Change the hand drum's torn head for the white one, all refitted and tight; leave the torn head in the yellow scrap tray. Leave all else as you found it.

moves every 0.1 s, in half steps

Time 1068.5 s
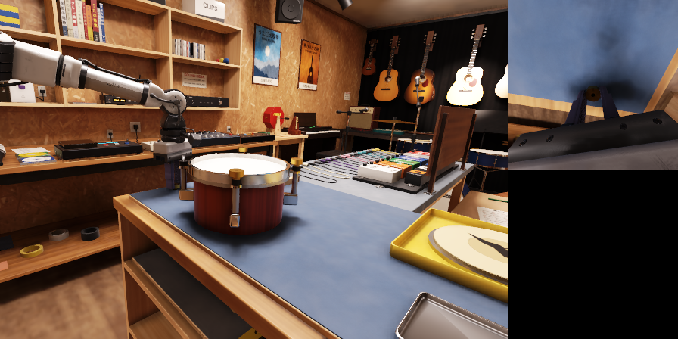C514 R446562435500600500464499407026e376484382

R500478500
R501460499
R501444496
R502424491
R505408486e494470489
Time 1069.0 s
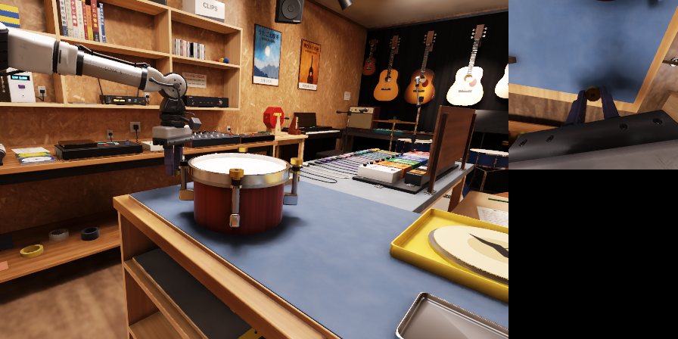C514 R447549434500600500464500407026e375478381

R510400480e494482492
R513402471500500500500e495484493
R519416452e495478490
R528432434e495486493
R535456418e497494497
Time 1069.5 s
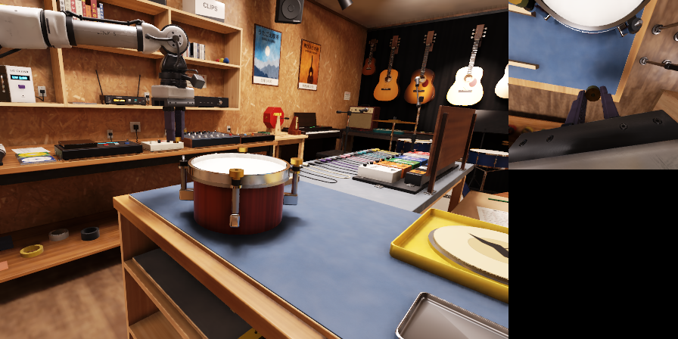C514 R451526426500600500464500407026e374473378

R537480409e498490496
R540494406e503484494
R538500408
R532500424
R523500445
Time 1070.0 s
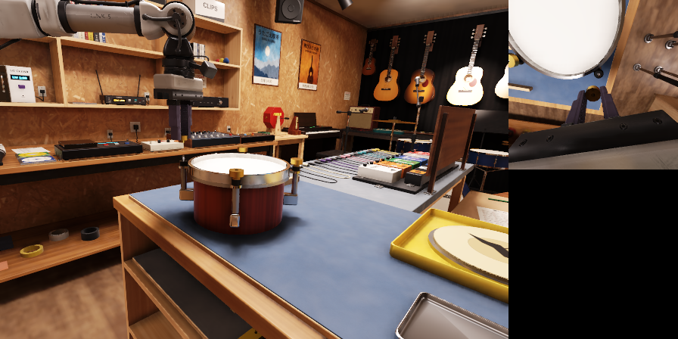C514 R461522402500600501464501407026e374470377

R513500471
hold
R500500500
hold
hold
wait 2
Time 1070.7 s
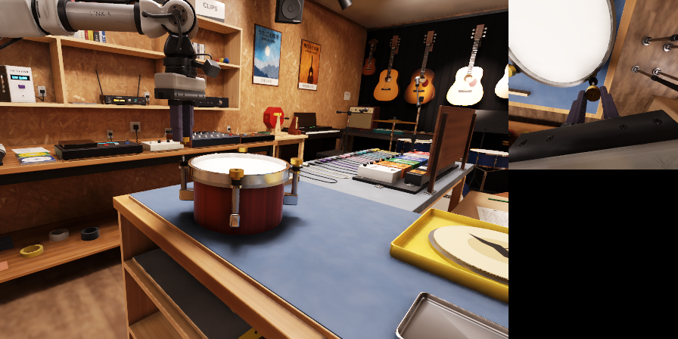C514 R463522396500600500464500407026e375470377

R497518500
R497534500
R497534500
R500524500e499504501
R500518500
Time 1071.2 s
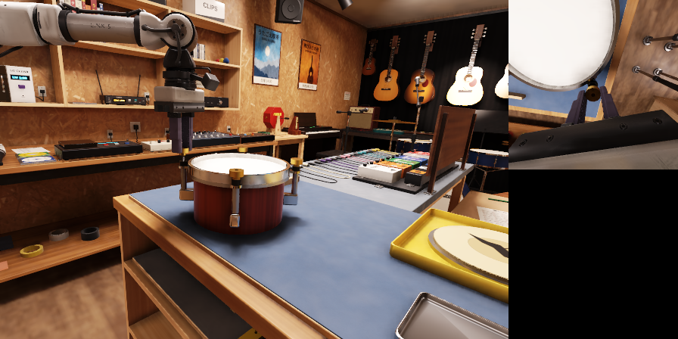C514 R463528396500600500464500407026e374472378

R500514500
R500516500499498501500
hold
hold
R500510500
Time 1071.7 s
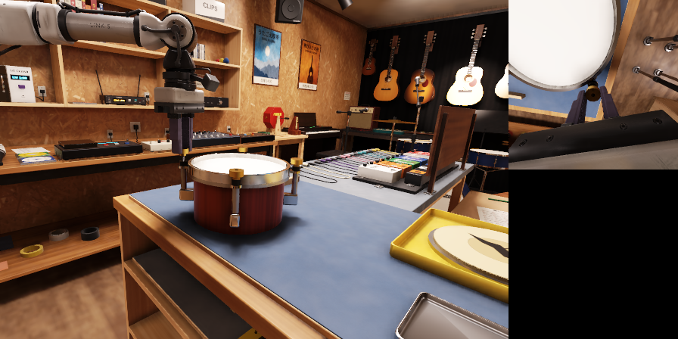C514 R463528396501600500465501406026e374472378

R500506500
R497504500
R496504502
R496504499
R496504496
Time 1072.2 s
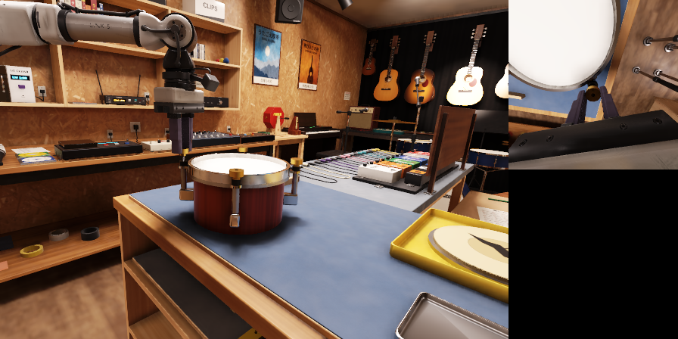C514 R463528396501600500465500406026e374472378

R498504496
R503504497
R506504500
R507504501
R504504504
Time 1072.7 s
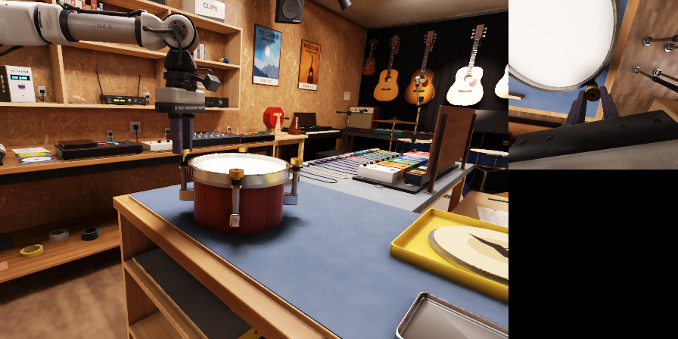C514 R463529396500600500465500406026e375472378

R500502506
R497500506
R496500504
R494500503
R493500502
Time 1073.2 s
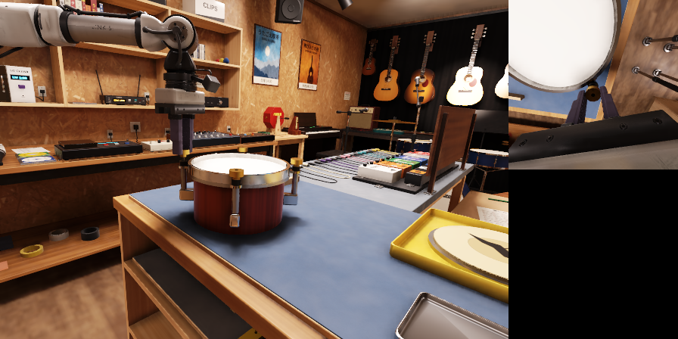C514 R463529396500600499464500407026e374473378

R494500500501500501500
R497502500
R497504500
R499506501
hold
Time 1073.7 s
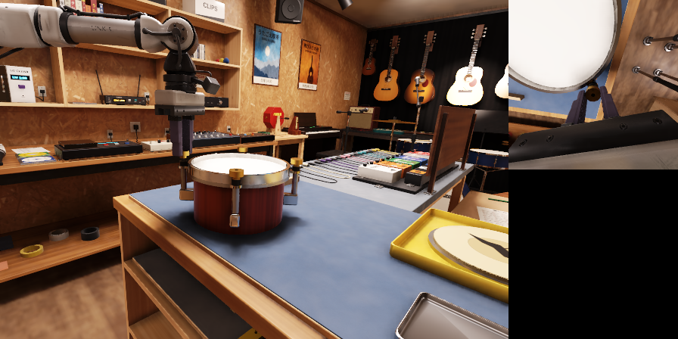C514 R463530396500600500464500407026e374473378

hold
hold
R499508501
R500516500500508500500
R500514500500550500500e500514506
R500510500500594500500e500526508
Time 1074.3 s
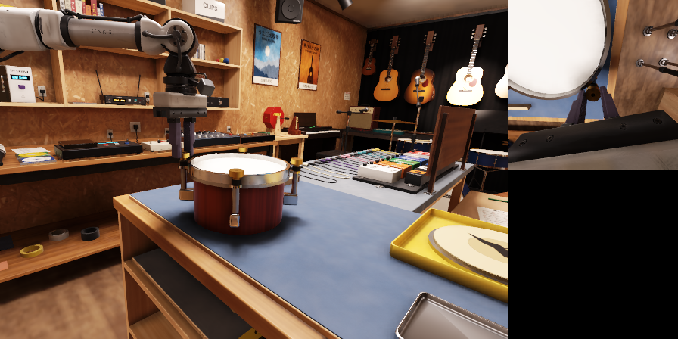C514 R463531396500600500442500418026e375474379

R500510500500616500500e499532510
R500510500500622500500e501536511
R499510499500622500500e501536511
R499510499500622500500e502534510
R499510499500622500500e500532508
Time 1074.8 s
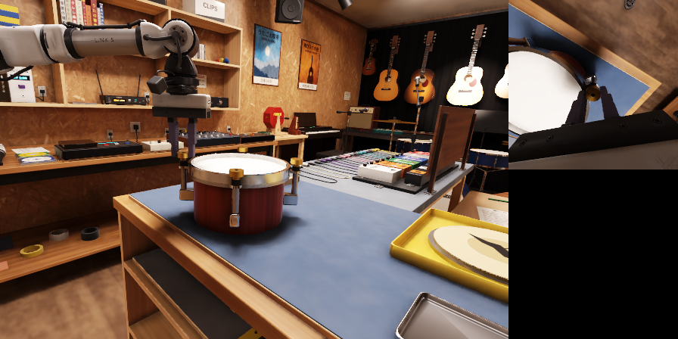C514 R463531396500600500401500516026e375482382

R499510499500622500500e499532507
R497510497500620500500e502530507
R496510499500620500500e500528506
R496508499500622500500e500530506
R496508499501622501500e502524504
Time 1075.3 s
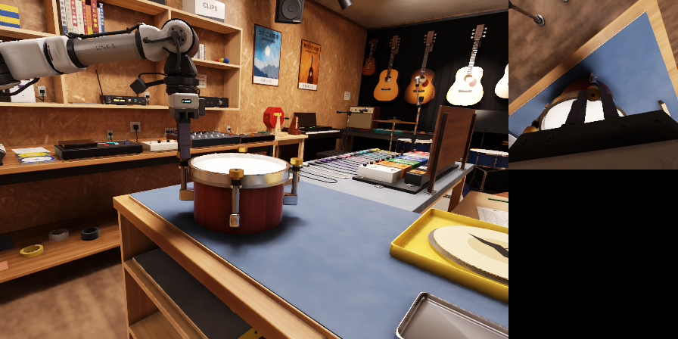C514 R464531396501600501472500596025e375489383

R496508499500622503500e499494499
R496508502499620501500e497488497
R496508502499620501500e499508501
R496508502500622500500e500516503
R499508501500622500500e499496499
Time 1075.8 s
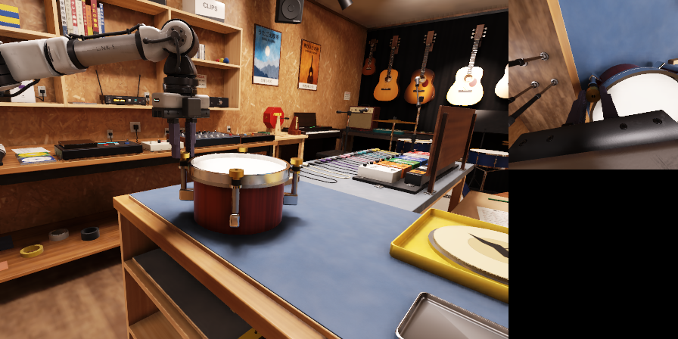C514 R463531396501600500575500566024e375490383

R497508500500620500500e499496499
R497508500500620500500e499510501
R497508500500622500500e499510501
R497508500501622499500e497492497
R497508500501614499500e494494497
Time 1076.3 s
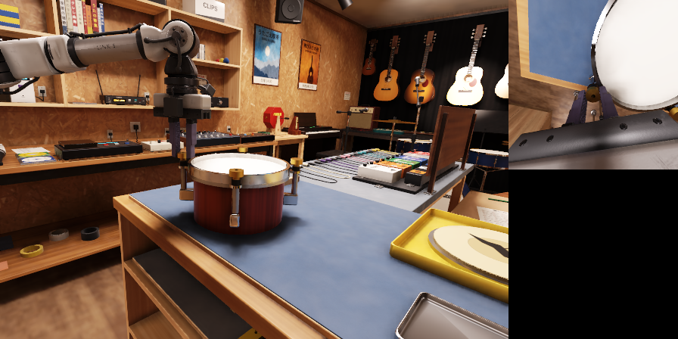C514 R463531396500600500596500472024e376489383

R497508500500572500500e497504500
Re499508501
hold
hold
R497508500500502500511
hold
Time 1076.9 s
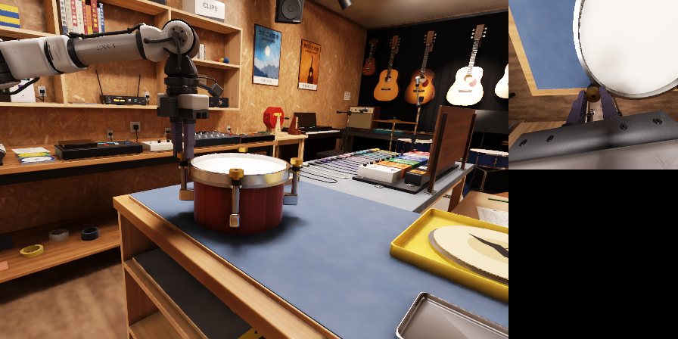C514 R463531396500600500582500443024e376489383

hold
hold
hold
hold
R500498500500492500500
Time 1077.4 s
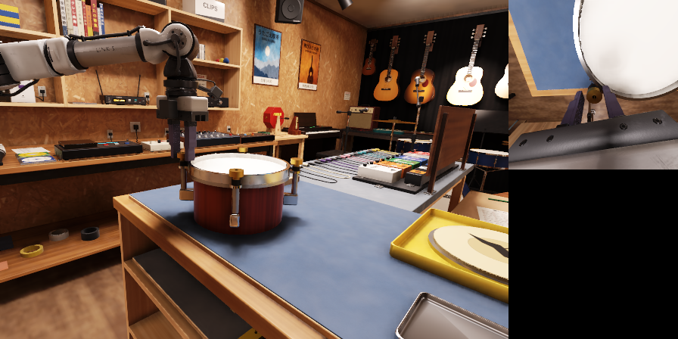C514 R463532396500600500582500443035e375490383

R500498500500452500500
R500500500500408500500e498482496
R500500500499390501500
R500500500499386501500e500474494
R500500500500386500500
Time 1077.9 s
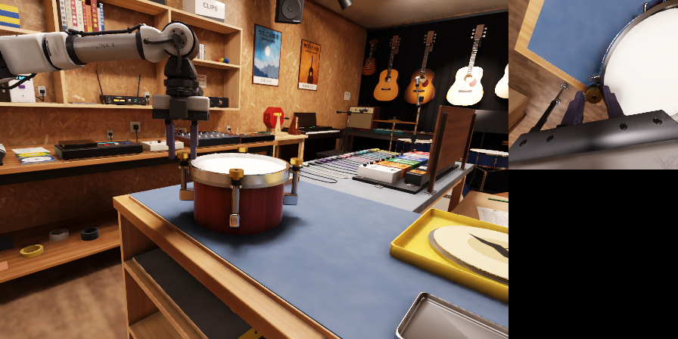C514 R463532396500600500600500506035e375485382

R499500501500386500500e497472492
R500500500500386500500
R500500500499386501500e500470492
R500500500499386501500
R500498500500386500500e501468490
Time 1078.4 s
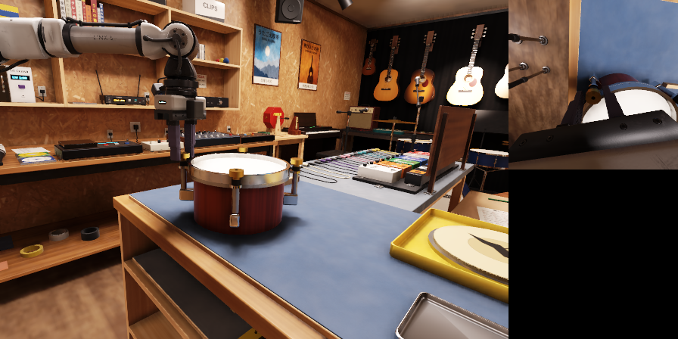C514 R463532396500600500532500595035e374478380

R500500500500386500500e498480493
R500500500500386500500e500500500
R500500500499386501500
R500500500499386501500e501504501
R500500500500386500500
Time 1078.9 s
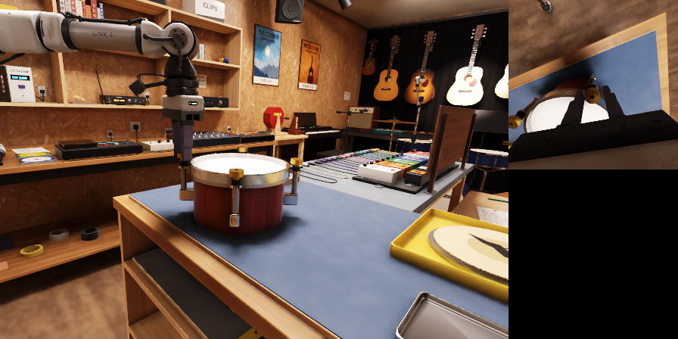C514 R463532396500600500432500573035e374476379

R500500500500386500500e501496499
R500500500500386500500e499504501
R500500500500386500500
R500500500499386501500e501504501
R500500500499386501500
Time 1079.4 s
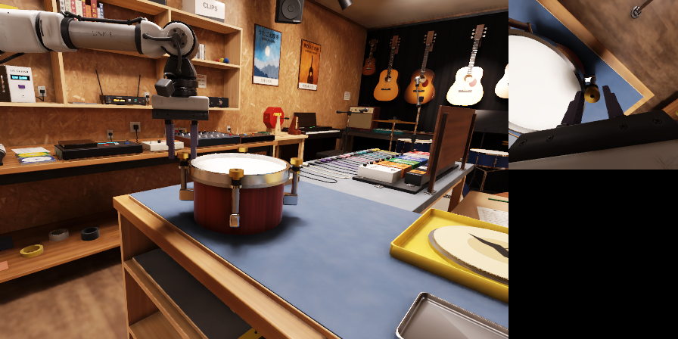C514 R463532396500600500401500486035e374475379

R500500500500386500500e501494499
R500498500500394500465e497508503
R500500500500434500500
R500502500500476500500
hold
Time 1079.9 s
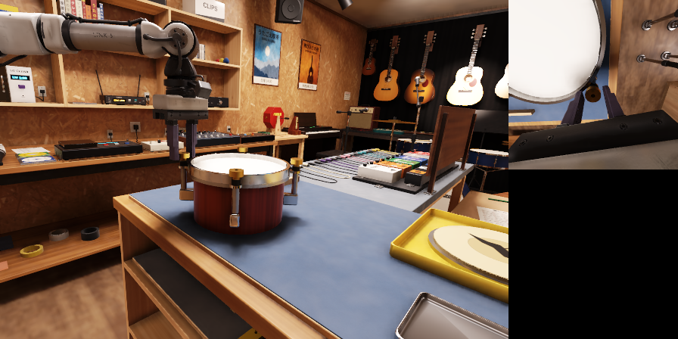C514 R463532396500600500444500417030e374476380

hold
hold
R500500500500508500500
R500500500500550500500
R500500500500596500500
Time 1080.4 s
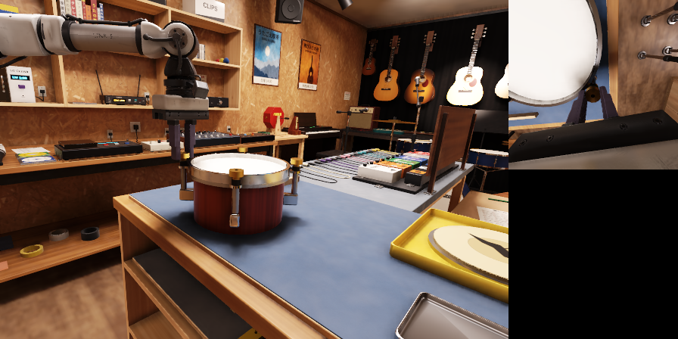C514 R463532396500600500432500427024e374478380

R500500500500616500500e502532510
R500500497500620500500
R499500499500620500500e499528507
R499500499500620500500
R499500499500620500500e496524504
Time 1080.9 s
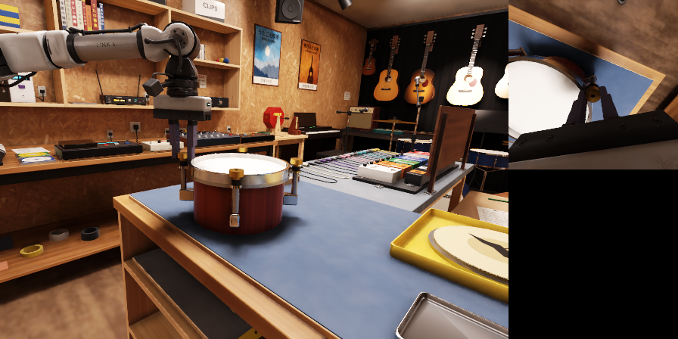C514 R463532396500600500404499529024e375486383

R497500497499620499500
R496500499499620499500e499524504
R496500499500620500500e500516503
R496500499500620500500e497490497
R494500500500620500500e493488496
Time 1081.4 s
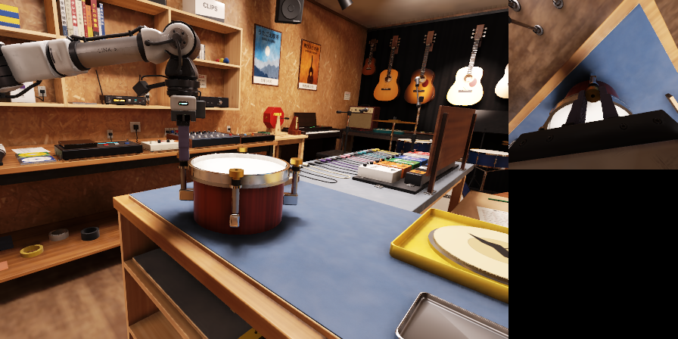C514 R464532396500600500485500599024e376489383

R494500500500620500500
R496500502500618500500e499510501
R496500502500618500500e496484496
R494500503500620500500e494492497
R496500504500620500500e499510501
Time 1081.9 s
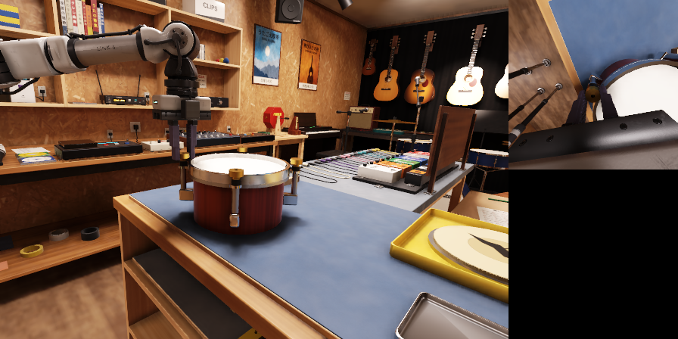C514 R463532396500600500583500556024e376489383

R496500504500620500500e499510501
R497500503501620499500e497490497
R499500504501618499500e497490497
R499500504501618499500
R500500503501612499500e500516503
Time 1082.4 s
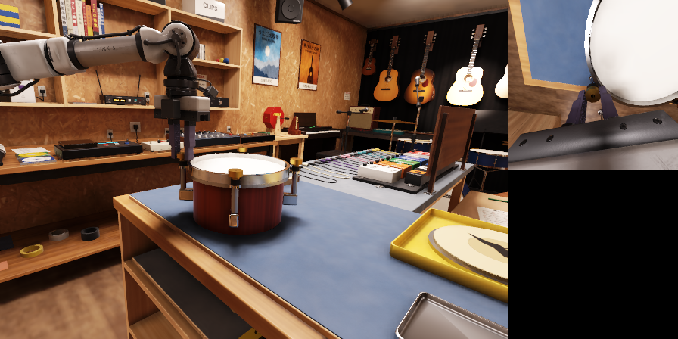C514 R463532396499600500587500450024e376491384

R500500503500570497500
R503500503500526497500
hold
hold
R503500503500498500511
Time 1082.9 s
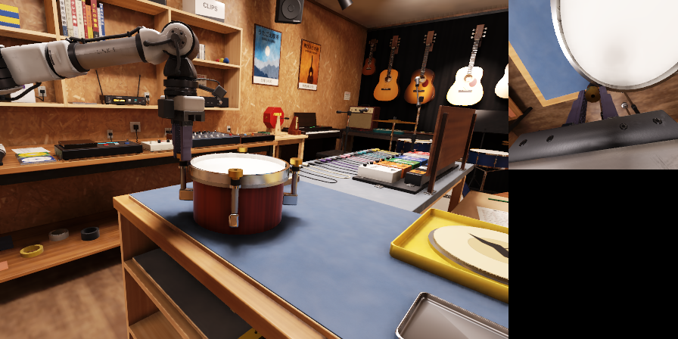C514 R463532396499600500566500425024e376492384

hold
hold
hold
hold
R500500500
